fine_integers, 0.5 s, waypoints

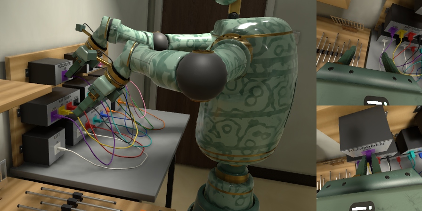R 589 149 310, 67 -1 -74, -1 -100 1, 15. L 450 333 260, 67 0 -74, 0 -100 0, 77. Base. Camera 82 1109 531, 19 -94 -29, -97 -22 7
58915,14916,31030,29221,-6,11172,1473,44955,33348,25950,29301,-42,11302,7669,0,0,0

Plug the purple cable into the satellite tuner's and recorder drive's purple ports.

58385,14879,31557,29226,-5,11157,2973,44937,33346,25951,29300,-44,11304,7669,-28,-7,0
